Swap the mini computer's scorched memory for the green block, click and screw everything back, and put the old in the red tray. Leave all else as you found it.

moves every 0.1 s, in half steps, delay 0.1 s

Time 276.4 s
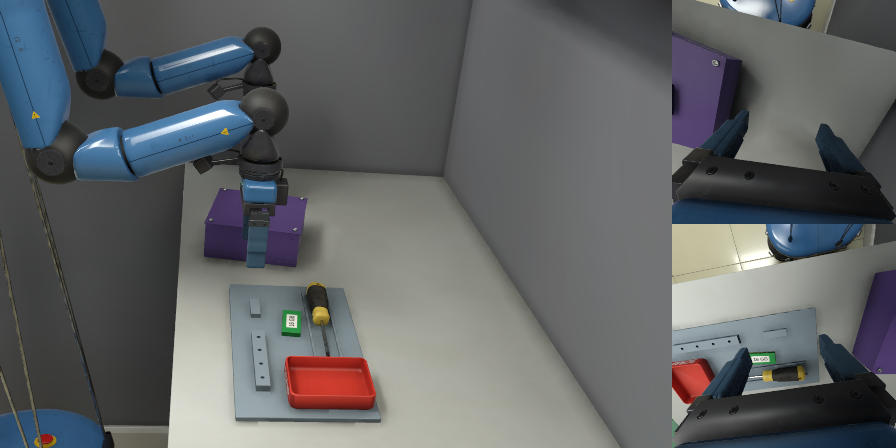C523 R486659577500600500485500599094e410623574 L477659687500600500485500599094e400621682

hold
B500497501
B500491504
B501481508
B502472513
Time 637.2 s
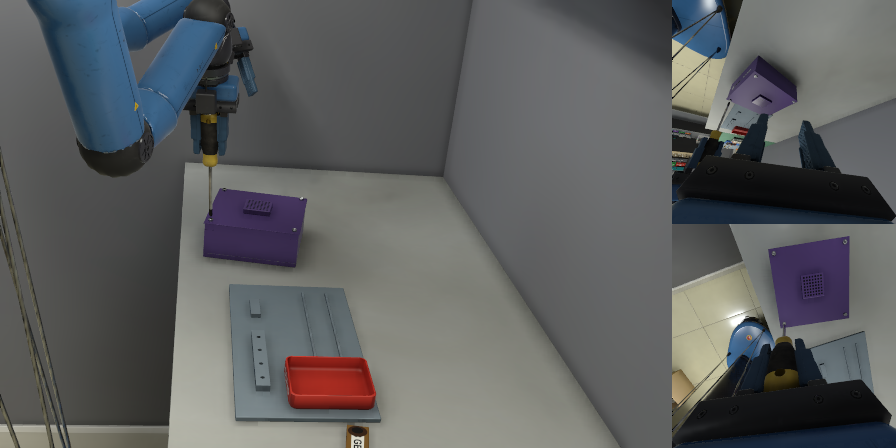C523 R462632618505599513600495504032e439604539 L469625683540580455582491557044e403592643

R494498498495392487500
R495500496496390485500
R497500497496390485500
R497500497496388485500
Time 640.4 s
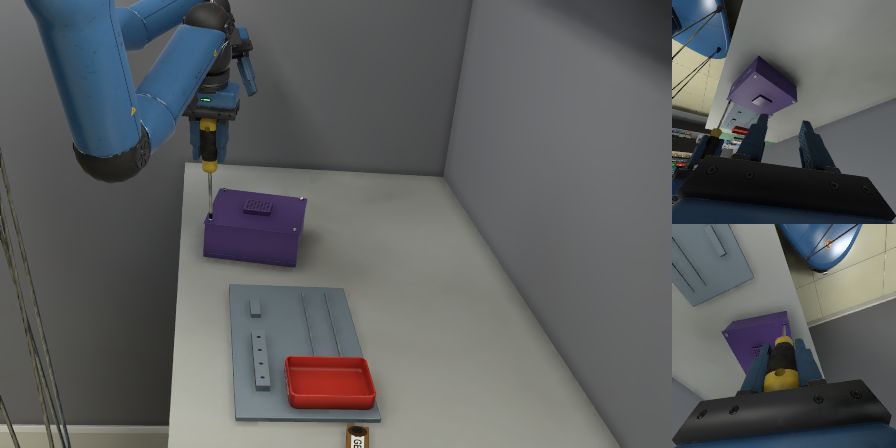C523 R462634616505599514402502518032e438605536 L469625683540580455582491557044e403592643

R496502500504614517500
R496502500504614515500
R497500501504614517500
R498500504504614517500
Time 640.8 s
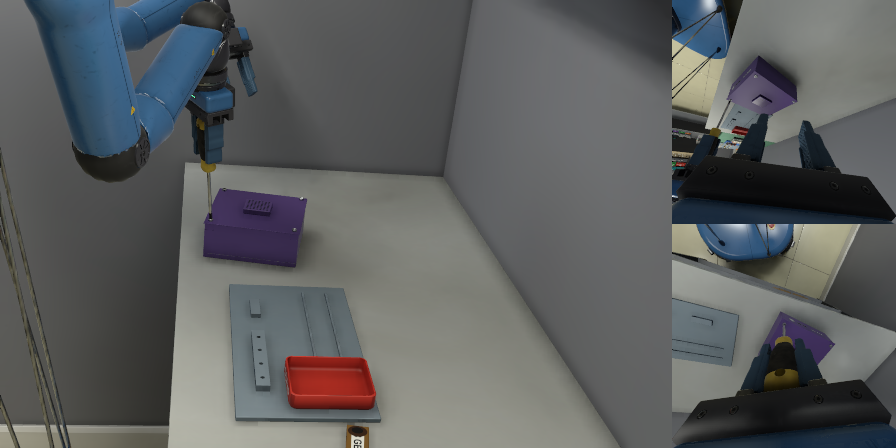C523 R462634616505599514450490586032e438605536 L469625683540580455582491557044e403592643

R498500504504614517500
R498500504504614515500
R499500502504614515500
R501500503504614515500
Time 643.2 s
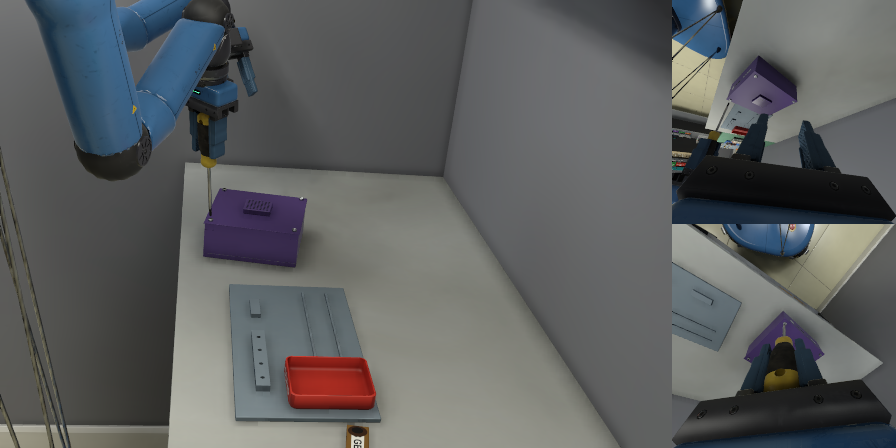C523 R462632616504599513415497553032e438605537 L469625683540580455582491557044e403592643

R504500500496388485500
R504500500494388484500
R504498502494388484500
R504498502496388485500
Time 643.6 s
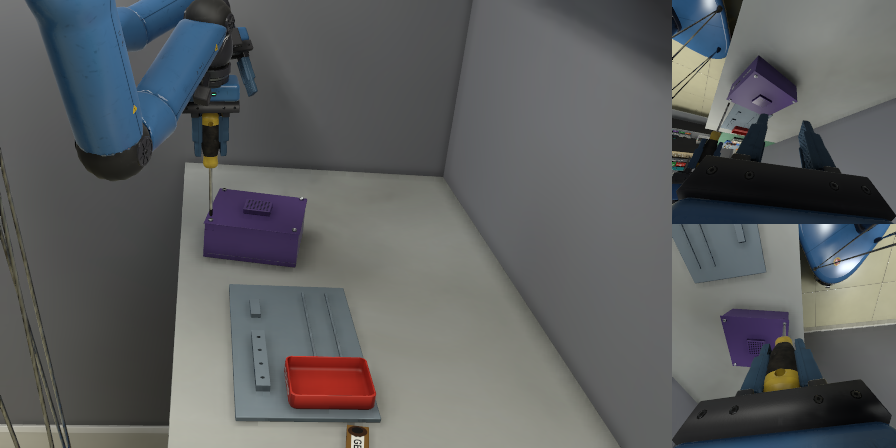C523 R463632616505599513404508472032e439605537 L469625683540580455582491557044e403592643

R504498502496388485500
R501500503496388485500
R501498503496390485500
R501498503495396487500
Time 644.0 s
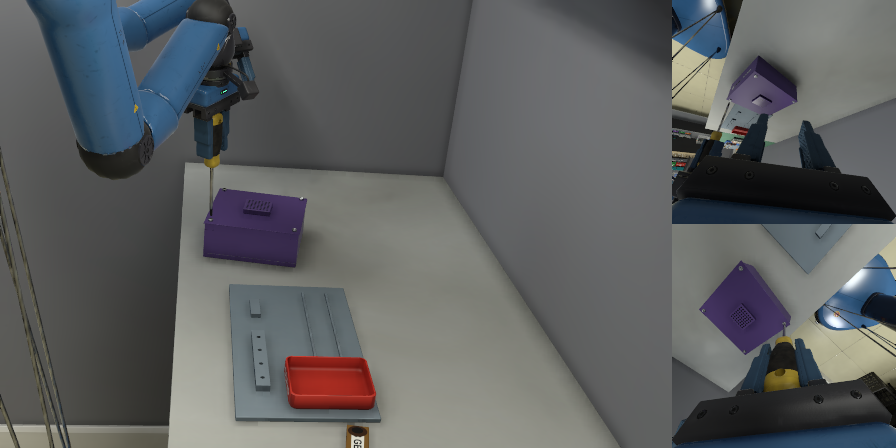C523 R463632616504599513460514410032e439604538 L469625683540580455582491557044e403592643

R501498503497436492500
R500500500500478496500
hold
R498498499500500500500
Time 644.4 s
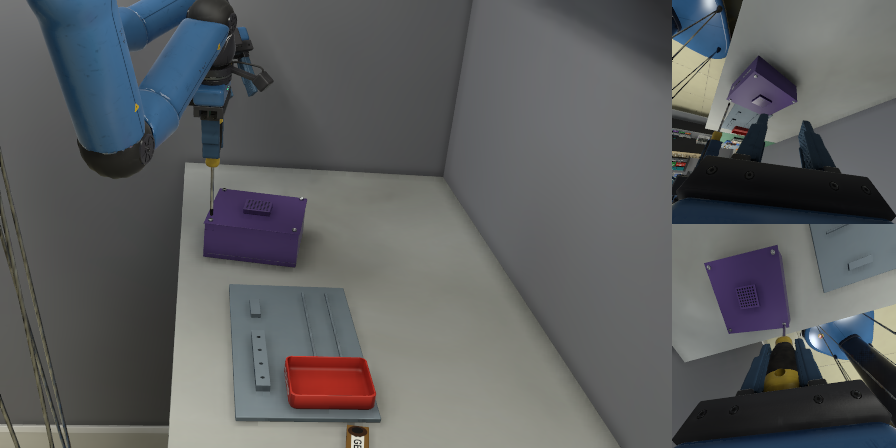C523 R464632617505599513498513401032e439604538 L469625683540580455582491557044e403592643

R500500500
R502510501500494500500
R501516503500496500500
R500512500502540505500
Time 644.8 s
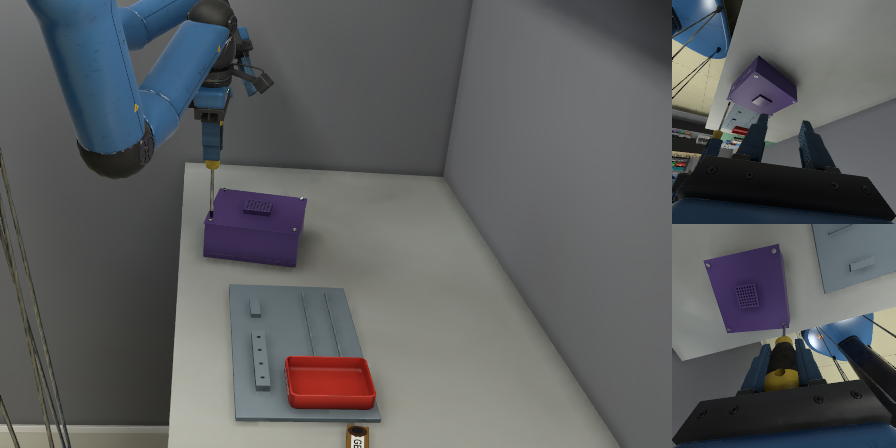C523 R464633617504599513501513401032e439604538 L469625683540580455582491557044e403592643

R500504496504590511500
R498502495503610512500
R498502495504614515500
R498502495504614515500
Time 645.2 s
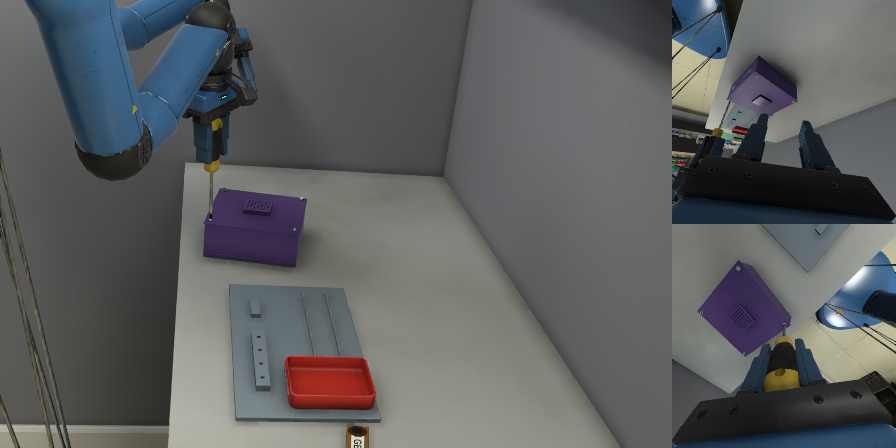C523 R463634616505599514440514421032e439605537 L469625683540580455582491557044e403592643

R497502497504614517500
R496502498502614516500
R496502498503614514500
R496502498504614515500
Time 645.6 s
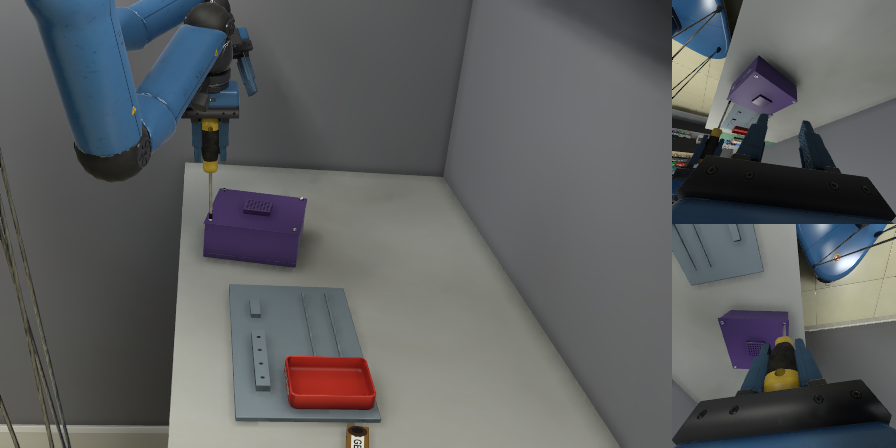C523 R463634616504599514400505496032e439605536 L469625683540580455582491557044e403592643

R496502498504614515500
R496500500504614515500
R497500501504614517500
R497500503504614517500
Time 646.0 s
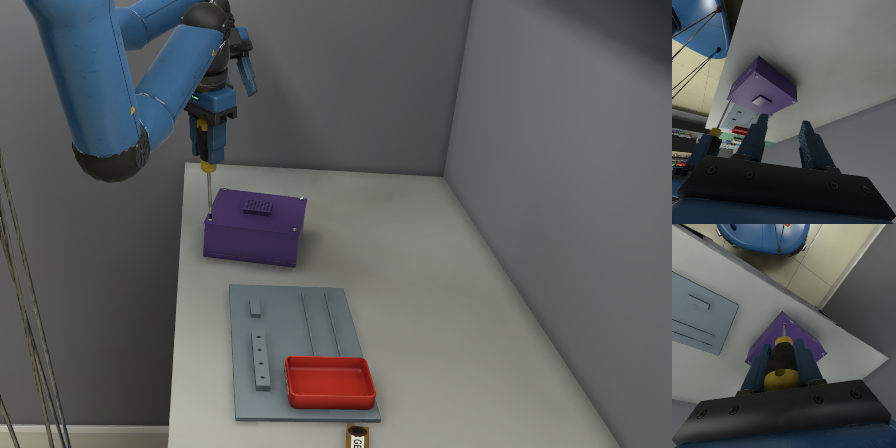C523 R462635616505599514432493573032e438605536 L469625683540580455582491557044e403592643

R497500503504614517500
R498500504504614515500
R499500502504614515500
R501500503504614515500
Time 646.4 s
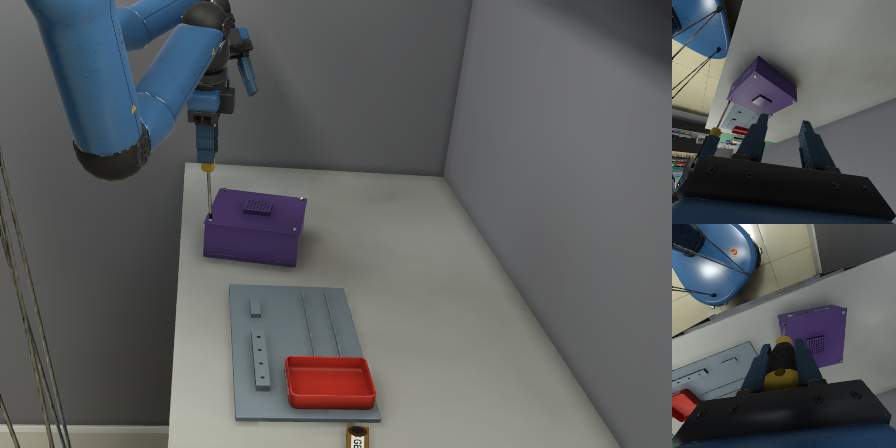C523 R461634617505599514513486598032e438605537 L469625683540580455582491557044e403592643

R501500503504614517500
R503500503504614517500
R504500502504616515500
R504500502504614515500
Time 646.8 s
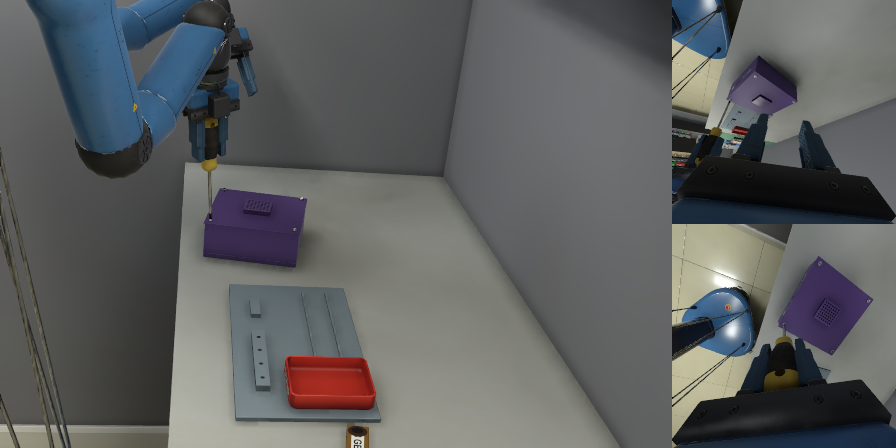C523 R462634618505599513584489552032e438604538 L469625683540580455582491557044e403592643

R503498499505606513500
R501490498503562508500
R499482497500508500500
R497480497498454495500
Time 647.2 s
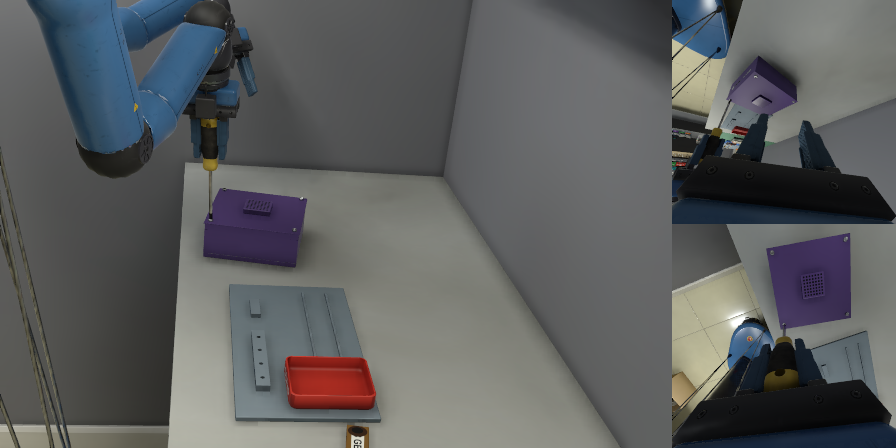C523 R462634618505599513600496497032e439604538 L469626684540580455582491557044e403592643

R495488496496416489500
R495496496495400487500
R496498498495398487500
R496502498497398488500
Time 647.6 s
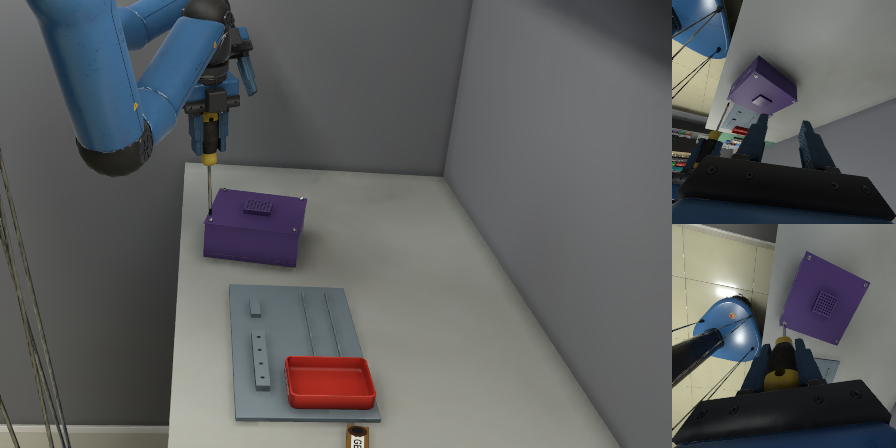C523 R462632617505599513582489556032e439604539 L469625683540580455582491557044e403592643

R497502497497398488500
R500500496495398487500
R500500496495404487500
R499510497498436490500
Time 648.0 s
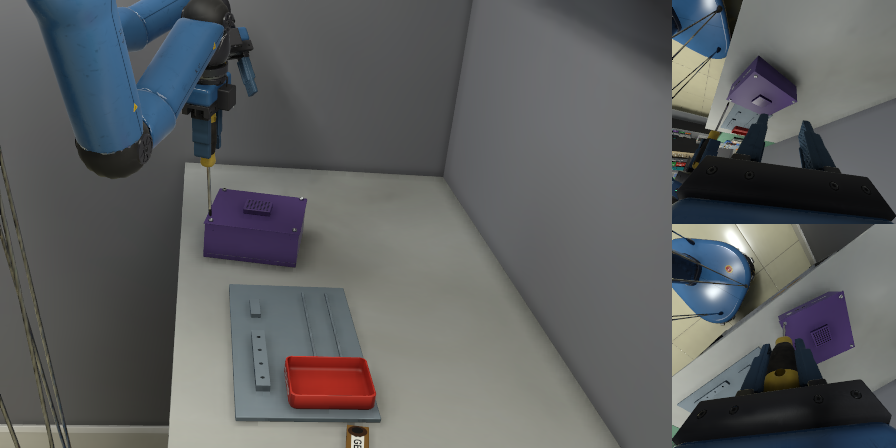C523 R461632617504599513519487597032e438604538 L469625683540580455582491557044e403592643

R500518500
R501512503501526503500
R500506504504568511500
R502506505503586512500
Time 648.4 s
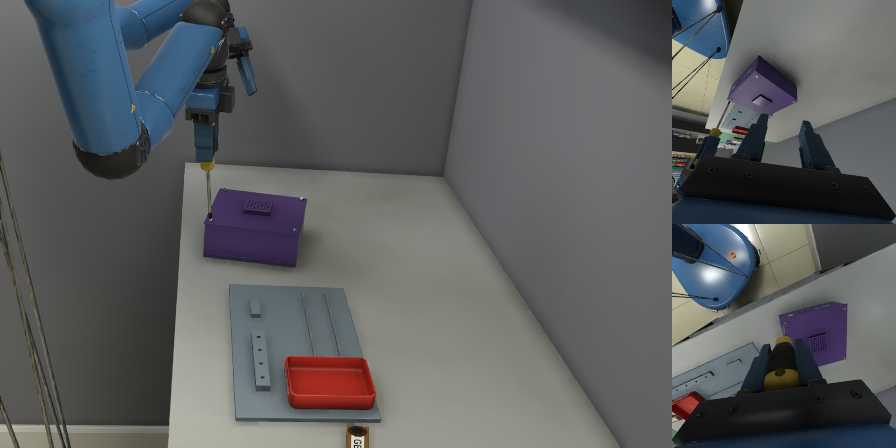C523 R461634617505599513515486598032e438604537 L469625683540580455582491557044e403592643

R502506505503584512500
R500506504503554508500
hold
hold
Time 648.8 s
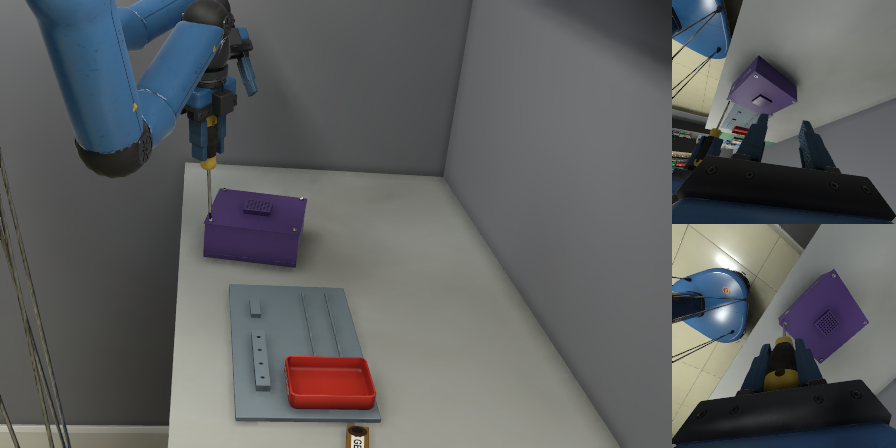C523 R461634617505599512559487579032e438604538 L469625683540580455582491557044e403592643

hold
R501506503504536506500
R503506503504570511500
R503504503503582512500
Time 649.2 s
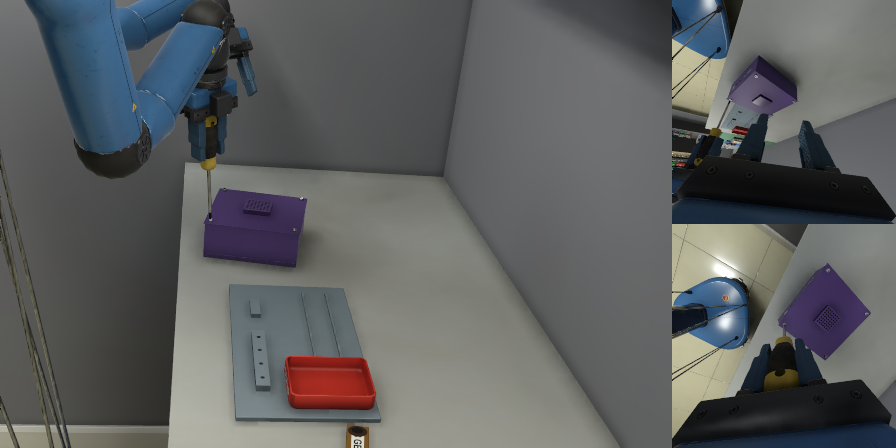C523 R462634618505599514573487567032e438604538 L469625683540580455582491557044e403592643

R502502501503578512500
R500502500503548508500
R500502500501516503500
hold
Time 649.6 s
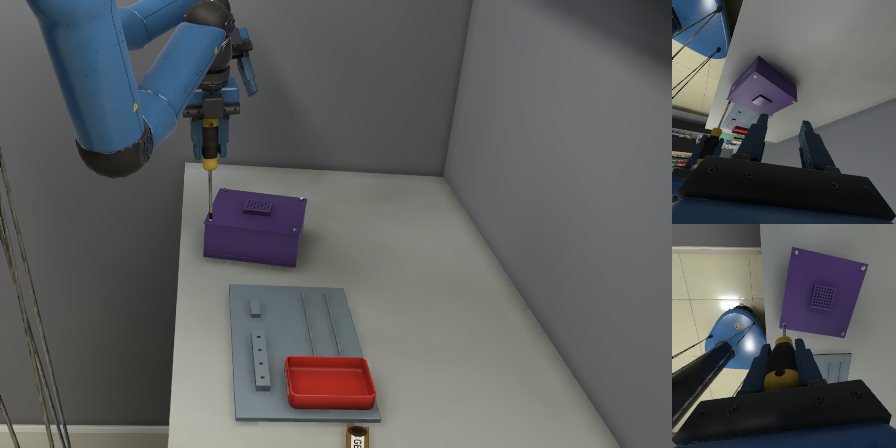C523 R462634618504599513595492529032e439604538 L469625683540580455582491557044e403592643

hold
R500502500502540505500
R502502501502574510500
R502502501501554507500
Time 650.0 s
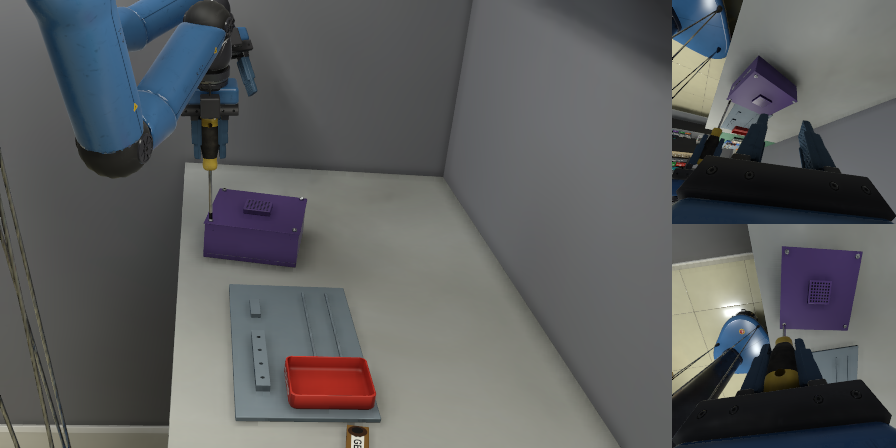C523 R462634618505599513599494509032e439604538 L469625683540580455582491557044e403592643

R500500500501520503500
hold
hold
R499490497500496500500
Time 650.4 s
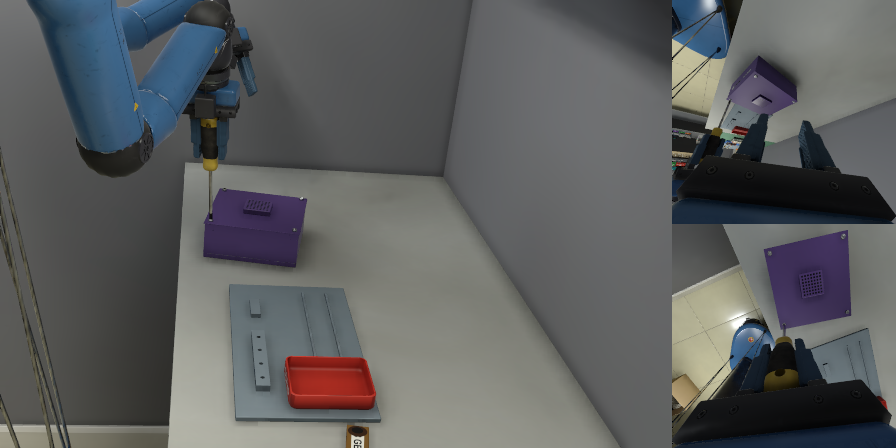C523 R462634618505599513600496493032e439604539 L469625683540580455582491557044e403592643

R499482497500484500500
R497482497498450495500
R496492498497416488500
R494498498495402487500
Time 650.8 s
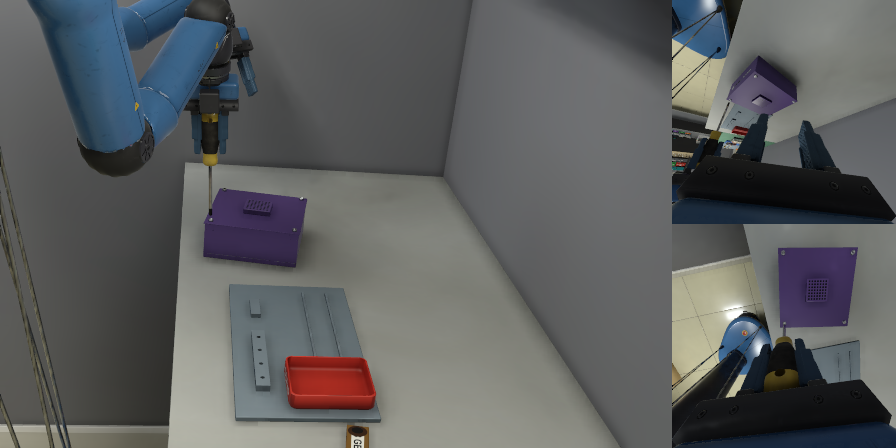C523 R462632618504599513598493520032e439604539 L469625683540580455582491557044e403592643

R494500498495398487500
R497500497495398487500
R500500496495398487500
R500500496497398488500
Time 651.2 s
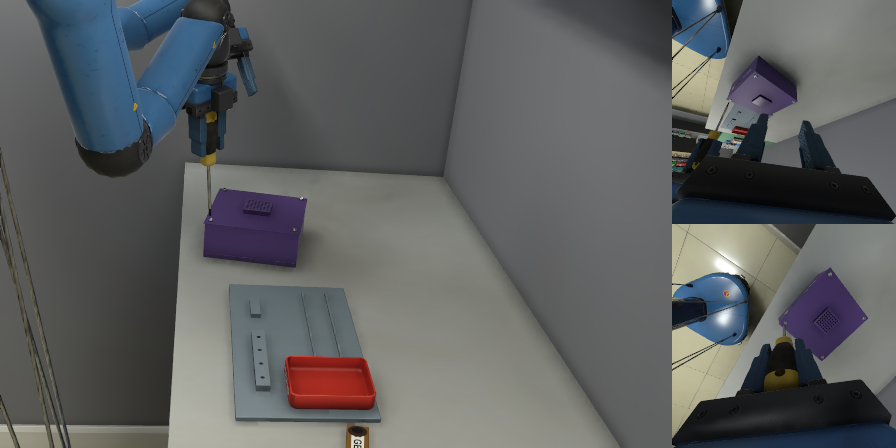C523 R461632617505599513555487583032e439604538 L469625683540580455582491557044e403592643

R500502496497404488500
R499510497498434490500
R499516502499476497500
R500512504500530504500
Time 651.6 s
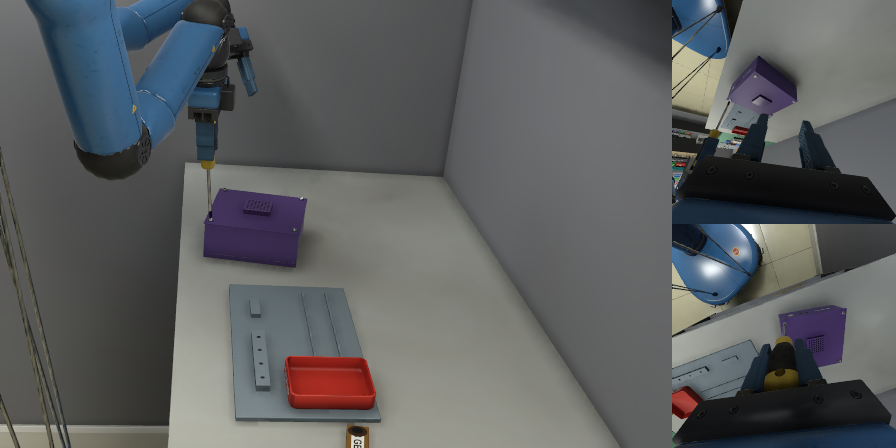C523 R461634617504599513499487599032e438604537 L469625683540580455582491557044e403592643

R500506504504574511500
R500506504506594511500
R502506505503590512500
R501502503501556509500
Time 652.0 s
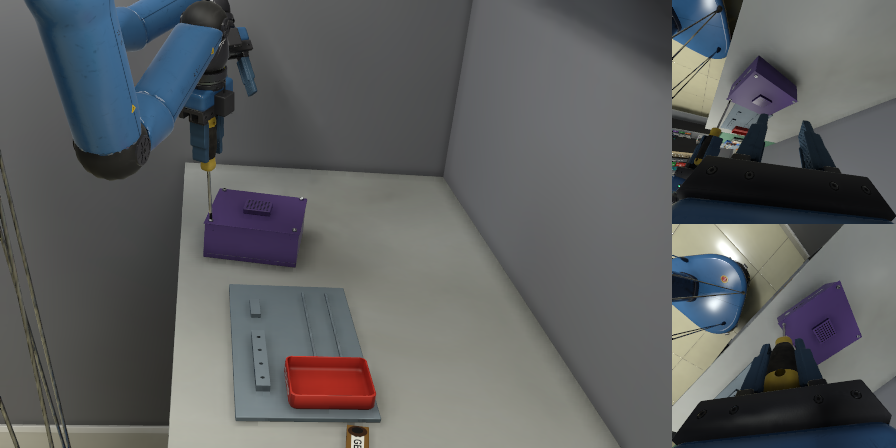C523 R461634618505599514551486585032e438604537 L469625683540580455582491557044e403592643

hold
hold
hold
R500502500502534505500
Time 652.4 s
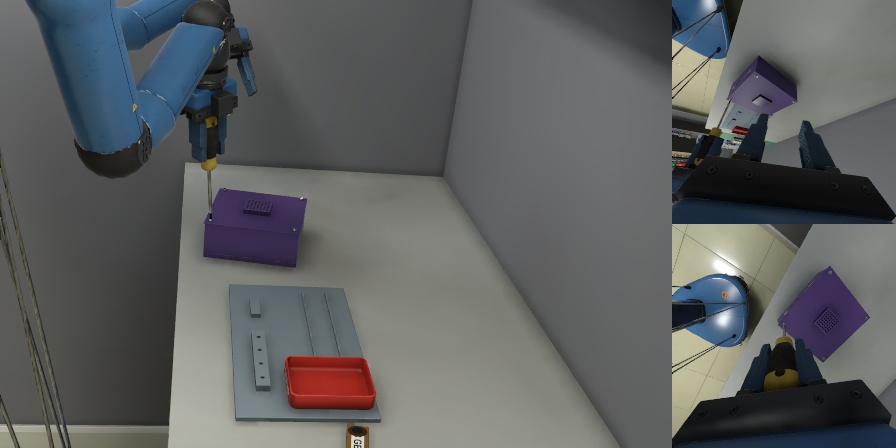C523 R462634618505599513564487576032e438604538 L469625683540580455582491557044e403592643

R502502501502570510500
R502502501503582512500
R502502501503576512500
R502502501501546507500
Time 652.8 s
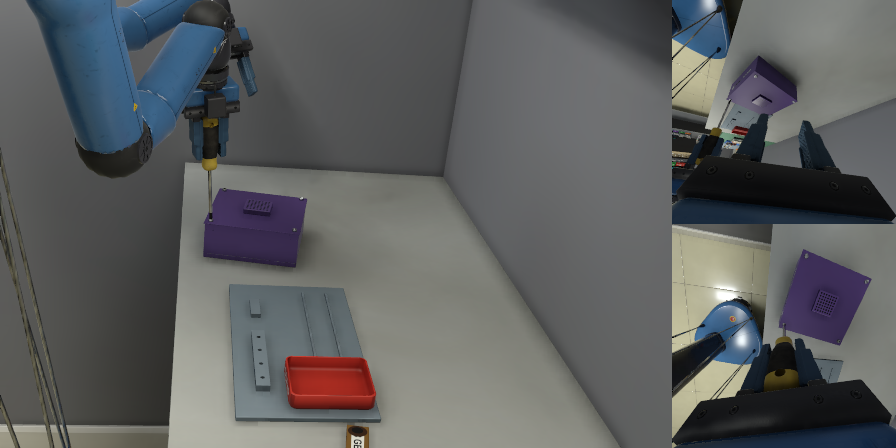C523 R462634618505599513593491536032e439604538 L469625683540580455582491557044e403592643

R500502500501516503500
hold
hold
R500502500502534505500
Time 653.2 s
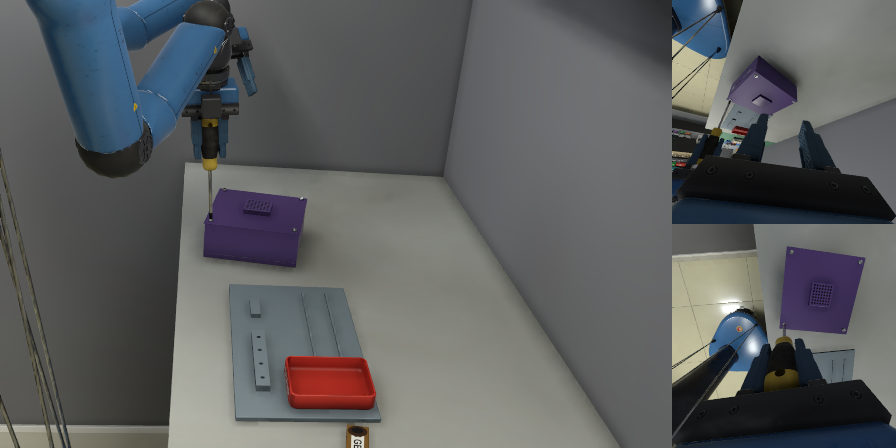C523 R462634618505599513597492523032e439604538 L469625683540580455582491557044e403592643

R502502501502562510500
R502502501501546507500
hold
hold
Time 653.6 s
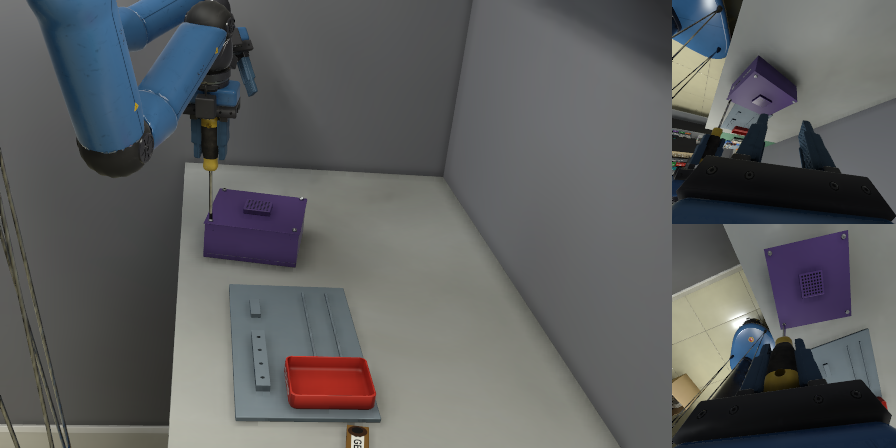C523 R463634618505599513600496493032e439604539 L469625683540580455582491557044e403592643

hold
R499490497500496500500
R497482497501484498500
R497484497498450495500
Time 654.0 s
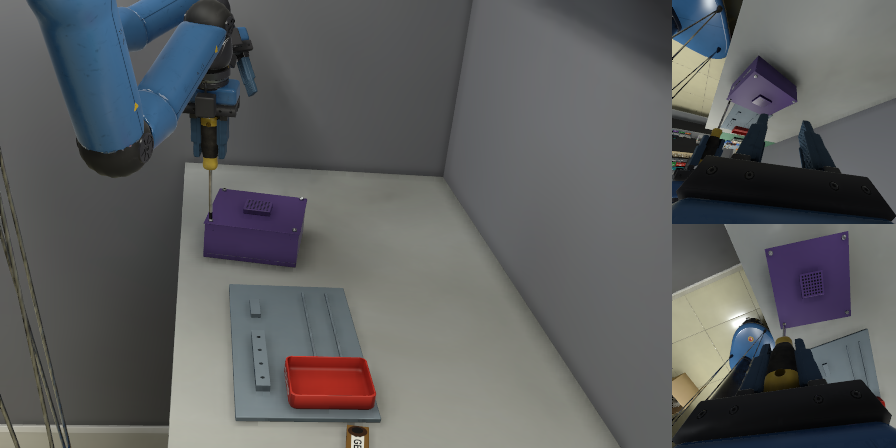C523 R462633618505599513600496496032e439604539 L469625683540580455582491557044e403592643

R496492498496416489500
R496498498495400487500
R496500498496398485500
R497500497495398487500
